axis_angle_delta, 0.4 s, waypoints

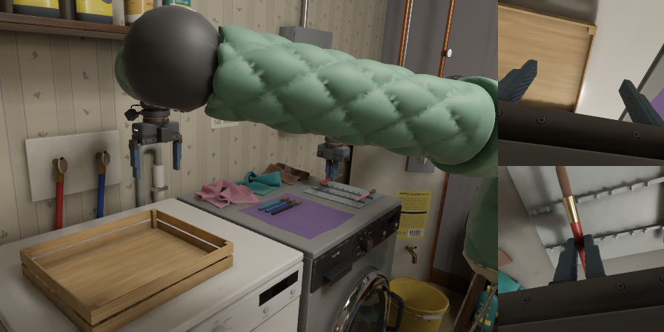R 690 -255 62, 0 0 -100, -100 1 0, 11. L 819 413 187, 0 0 -100, 0 -100 0, 110. Base. Camera 36 944 449, 64 -72 -26, -74 -67 4

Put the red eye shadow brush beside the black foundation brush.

right position: -0.9 14.9 0.4; rotation: 0.48 0.15 -0.87 0.6; gripper: 0.8
left position: 0.0 0.1 -0.1
base: 0.0 0.0 0.0
